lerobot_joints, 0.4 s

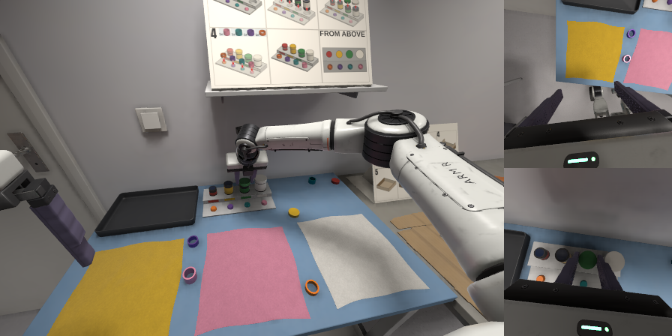R joints 100 32 -111 75 -105 62 64, 682 -252 79, 48 -13 -87, -26 -96 0, 44. L joints 123 45 -98 107 -63 98 -117, 398 189 240, 0 0 -100, 0 -100 0, 128. Torso joints 299. Base. Head -25 32. Camera 151 -38 490, 77 -36 -53, -42 -91 0
{"right_j1.pos": 100.0, "right_j2.pos": 32.1, "right_j3.pos": -110.8, "right_j4.pos": 74.6, "right_j5.pos": -104.8, "right_j6.pos": 62.2, "right_j7.pos": 64.5, "right_grip.pos": 34, "left_j1.pos": 123.1, "left_j2.pos": 44.6, "left_j3.pos": -98.1, "left_j4.pos": 107.5, "left_j5.pos": -63.0, "left_j6.pos": 97.7, "left_j7.pos": -116.9, "left_grip.pos": 100, "t1.pos": 299.4, "forward.pos": 0.0, "left.pos": 0.0, "turn_left.pos": 0.0, "pan.pos": -24.9, "tilt.pos": 32.0}

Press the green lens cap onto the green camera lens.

{"right_j1.pos": 99.0, "right_j2.pos": 31.5, "right_j3.pos": -110.8, "right_j4.pos": 73.0, "right_j5.pos": -105.1, "right_j6.pos": 61.2, "right_j7.pos": 64.1, "right_grip.pos": 26, "left_j1.pos": 123.1, "left_j2.pos": 44.6, "left_j3.pos": -98.0, "left_j4.pos": 107.5, "left_j5.pos": -63.0, "left_j6.pos": 97.7, "left_j7.pos": -116.9, "left_grip.pos": 100, "t1.pos": 299.4, "forward.pos": -0.1, "left.pos": 0.0, "turn_left.pos": 0.0, "pan.pos": -24.7, "tilt.pos": 32.1}
